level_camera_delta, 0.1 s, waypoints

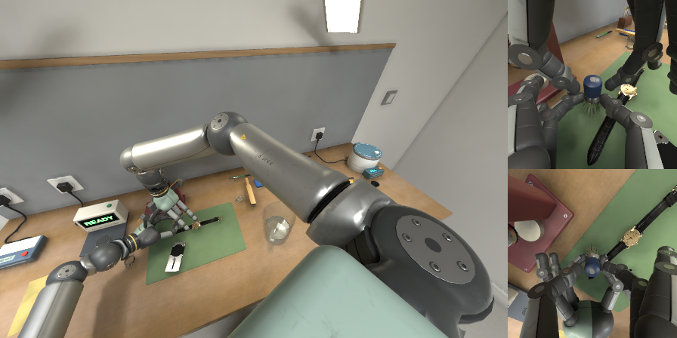R -327 598 391, -1 100 0, 91 1 -42, 31, tips 0 -25 145, 23 96 135, 0 24 146, -23 95 135. L -331 631 385, 50 40 77, 82 6 -56, 20, tips 0 19 145, 23 -78 145, 0 -18 146, -23 -78 145. Base. Head -39 41. Camera 667, 0 66 75, 100 0 0

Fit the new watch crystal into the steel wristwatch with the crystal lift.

R500500500500442500492t500504500i500507494m500496500r500508494 L501501500500500500486t500477491i500500500m500537478r500500500 B500499500 E501500
